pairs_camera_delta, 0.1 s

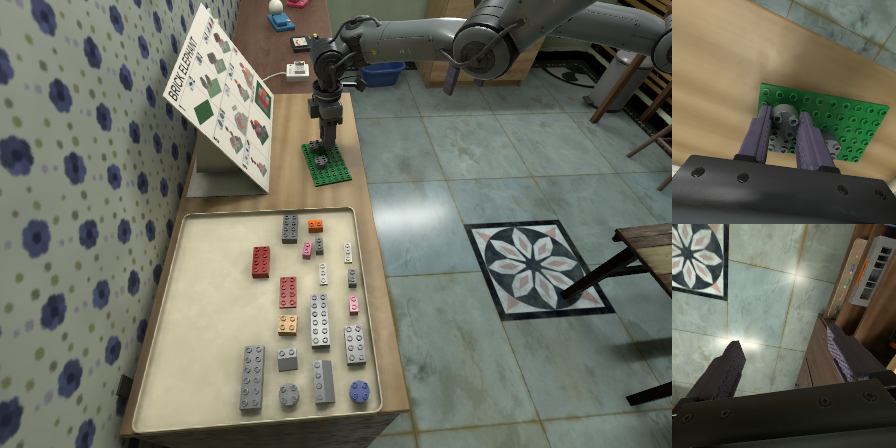R 342 -372 912, -3 61 79, -89 34 -29, 94. L -22 -224 898, -2 61 79, 28 76 -59, 30. Base. Camera 609, 3 -61 -79

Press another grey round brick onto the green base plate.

R: position x=+0 y=+0 z=+0 | L: position x=-2 y=+4 z=+6 rotation rx=+0.1 ry=-0.1 rz=+0.1 grip=-30 | base forward=+0 left=+0 turn_left=+0.0
